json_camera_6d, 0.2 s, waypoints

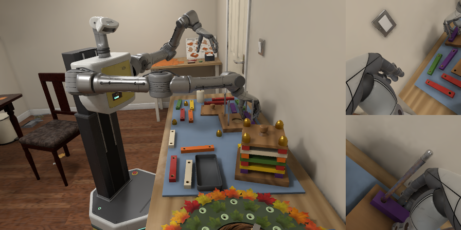R 386 4 1140, 8 91 42, 100 -8 -2, 30, tips 15 26 134, 25 73 135, 7 72 135, -12 71 131. L 216 -416 1439, 8 91 42, -88 -13 46, 104, tips 9 10 133, 25 -112 135, 7 -113 135, -11 -113 131. Base. Camera 558, -8 -91 -42
{"right": {"position": [0.386, 0.004, 1.140], "rotation": [-0.017, -0.417, 0.909, 0.997, -0.079, -0.018], "gripper": 0.030, "thumb": [0.015, 0.026, 0.134], "index": [0.025, 0.073, 0.135], "middle": [0.007, 0.072, 0.135], "ring": [-0.012, 0.071, 0.131]}, "left": {"position": [0.216, -0.416, 1.439], "rotation": [-0.473, 0.403, -0.784, -0.877, -0.134, 0.461], "gripper": 0.104, "thumb": [0.009, 0.010, 0.133], "index": [0.025, -0.112, 0.135], "middle": [0.007, -0.113, 0.135], "ring": [-0.011, -0.113, 0.131]}, "base": [0.000, 0.000, 0.000]}

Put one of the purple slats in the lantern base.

{"right": {"position": [0.385, -0.008, 1.134], "rotation": [-0.017, -0.417, 0.909, 0.997, -0.079, -0.018], "gripper": 0.030, "thumb": [0.015, 0.027, 0.134], "index": [0.025, 0.073, 0.135], "middle": [0.006, 0.073, 0.135], "ring": [-0.012, 0.071, 0.131]}, "left": {"position": [0.216, -0.416, 1.439], "rotation": [-0.473, 0.403, -0.783, -0.877, -0.134, 0.461], "gripper": 0.104, "thumb": [0.009, 0.010, 0.133], "index": [0.025, -0.112, 0.135], "middle": [0.007, -0.113, 0.135], "ring": [-0.011, -0.113, 0.131]}, "base": [0.000, 0.000, 0.000]}
